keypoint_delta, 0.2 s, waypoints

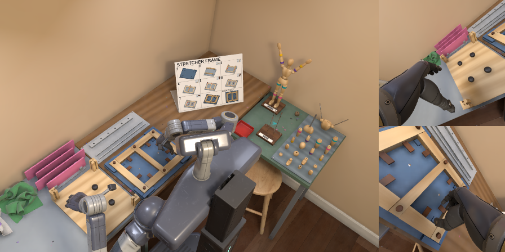R 20 1522 1130, 34 94 -7, -77 32 55, 27, tips 15 20 125, 13 79 125, 7 43 74, -10 41 66, -22 39 60. L -305 1368 700, 0 100 0, 76 0 -65, 96, tips 15 12 123, 21 -106 124, 4 -106 125, -13 -107 122, -28 -104 102. Base. Camera 1571, 7 76 65, 100 -9 0

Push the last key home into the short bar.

R512455503483510532478501508t500500500i502495500m500500500r500500500l500500500 L500500499501500501501499501 B500500500
